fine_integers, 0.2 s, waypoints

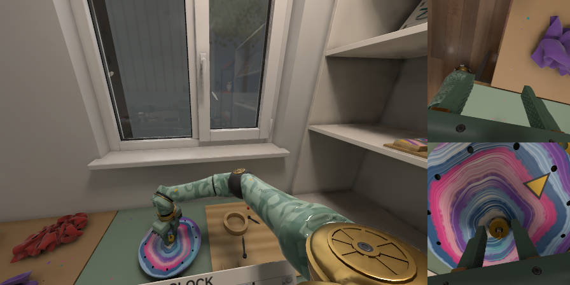R 546 -266 60, -1 0 -100, 23 -97 0, 37. L 585 306 243, 0 0 -100, 78 -63 -1, 70. Base. Camera 134 -70 638, 62 -70 -35, -75 -66 0
54554,-26635,5953,31162,3647,-98,3672,58502,30565,24258,-28300,-13513,28,7011,0,0,0

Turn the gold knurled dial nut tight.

54597,-26656,5995,29145,11583,-86,3671,58492,30561,24273,-28301,-13514,31,7011,-2,-4,-2
